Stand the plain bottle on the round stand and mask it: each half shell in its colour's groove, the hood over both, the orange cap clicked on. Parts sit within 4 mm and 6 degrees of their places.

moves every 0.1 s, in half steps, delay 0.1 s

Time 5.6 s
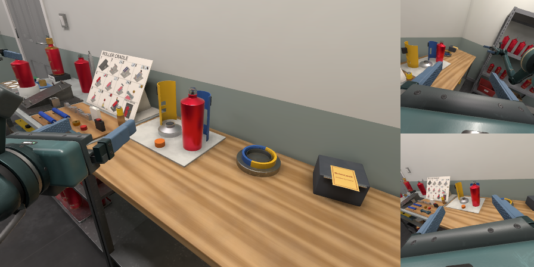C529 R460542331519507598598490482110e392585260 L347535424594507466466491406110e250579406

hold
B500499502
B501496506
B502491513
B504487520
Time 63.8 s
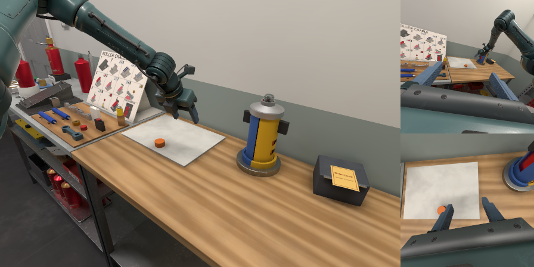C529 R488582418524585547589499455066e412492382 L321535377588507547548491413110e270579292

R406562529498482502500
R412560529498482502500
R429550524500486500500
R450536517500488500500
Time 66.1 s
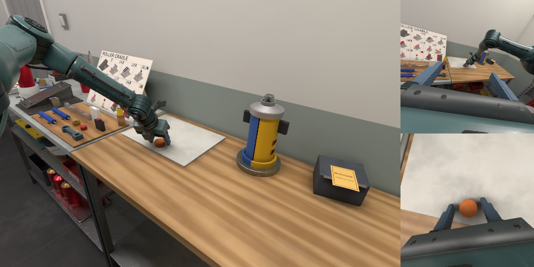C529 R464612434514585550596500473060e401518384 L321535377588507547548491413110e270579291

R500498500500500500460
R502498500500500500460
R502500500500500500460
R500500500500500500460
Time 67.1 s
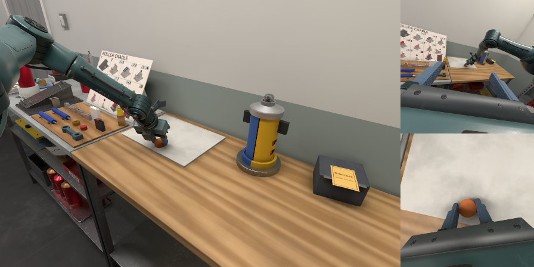C529 R464612434514585550596500473038e401518384 L321535377588507547548491413110e270579291

R518426496500504500500
R537412492498506500500
R555410488496508501500
R568416485496512501500
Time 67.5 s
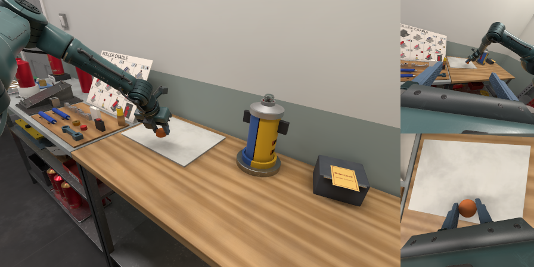C529 R466601433515585550596500471038e402507383 L321535377588507547548491413110e270579291

R578422483496514501500
R582426482496514501500
R586430481496516501500
R588434481495518503500
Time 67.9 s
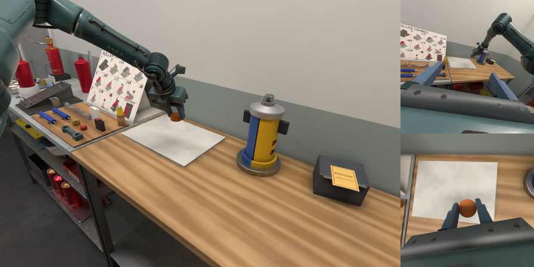C529 R483581429519587545592500462038e411495383 L321535377588507547548491413110e270579291

R592438480495520503500
R594440481495520503500
R595444483495522503500
R595446485495522503500
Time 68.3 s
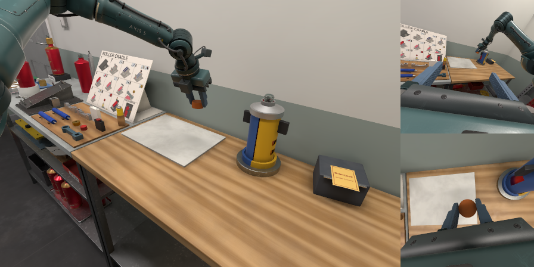C529 R503568424522590538586501449038e423491383 L321535377588507547548491413110e270579291

R595446485495520503500
R595446485497518503500e576502494
R598456481497518503500e586504489
R603466475497518503500e591512486
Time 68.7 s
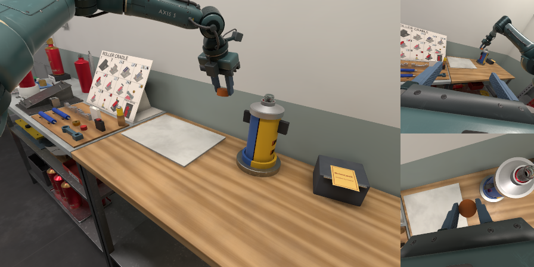C529 R523556421525592531577501437038e438492383 L321535377588507547548491413110e270579292

R604478471497520503500e599520483
R602488470497520503500e597526475
R582494474497516503500e584524473
R561496480498512502500
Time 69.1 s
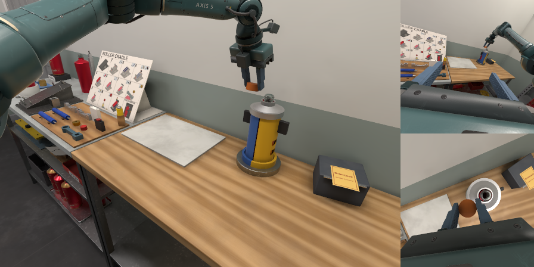C529 R545551414526594524567500426038e458496379 L321535377588507547548491413110e270579292

R538498488498508500500
R525500493498506500500
R512500497
hold
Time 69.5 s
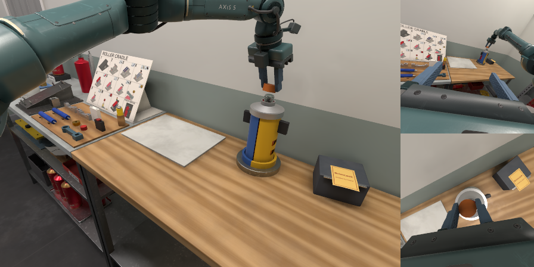C529 R555551411526594520562500422038e469500374 L321535377588507547548491413110e270579291

hold
hold
hold
hold
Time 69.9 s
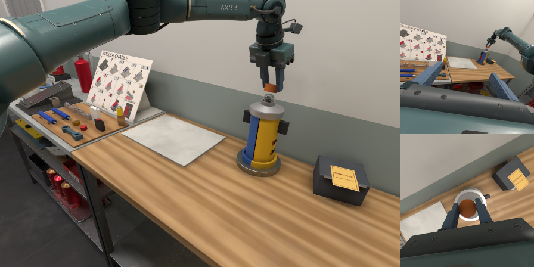C529 R555551411526594520562500421038e469500374 L321535377588507547548491413110e270579291

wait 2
R502504498502500500500
R503510495
R501512496
R497510497500502500500
R493506495502502498500
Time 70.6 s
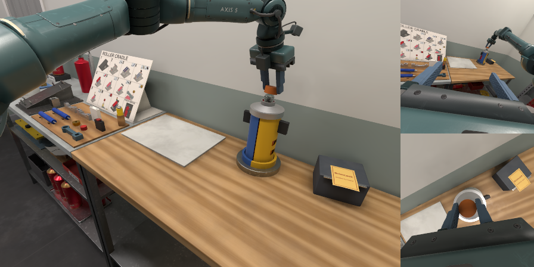C529 R555552410526594521562500421038e469500374 L321535377588507547548491413110e270579291

R493504495505500493500
R495502497513498485500
R498504498516500480500e456474514
R500504498515500482500
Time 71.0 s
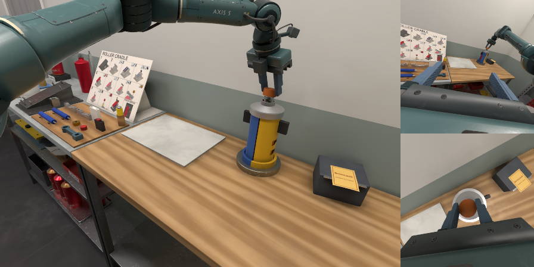C529 R554554409532591526562501421038e463498377 L321535377588507547548491413110e270579291

R500504500510500488500
R502502500505500493500
hold
hold
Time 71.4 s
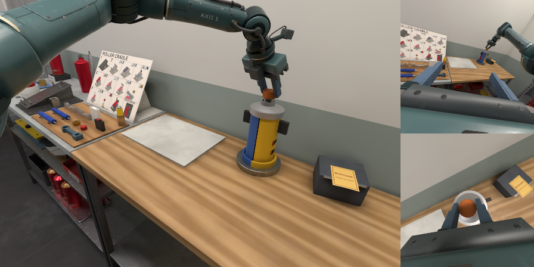C529 R554555409541585532562500421038e458495378 L321535377588507547548491413110e270579291

hold
R500510500
R500518500
R500520498
R500520498
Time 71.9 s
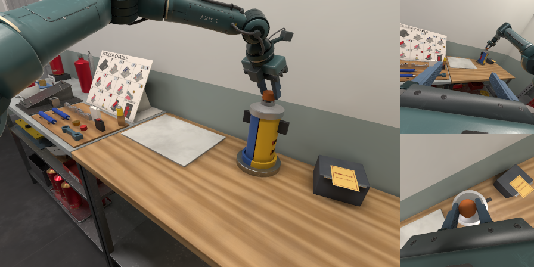C529 R554556409541585532562500421038e458496379 L321535377588507547548491413110e270579291

R500524500
R500530500
R500530500
hold
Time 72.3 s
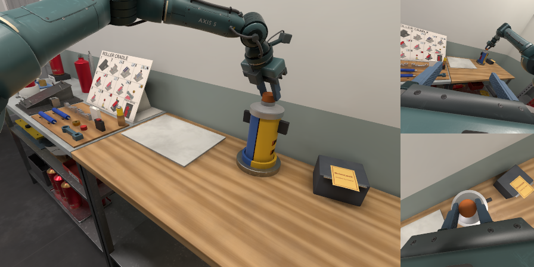C529 R554557409542584533562500421038e458497379 L320535376588507547548491413110e270579291

R500520500
R500508500
R500498500499502504500
R500488500
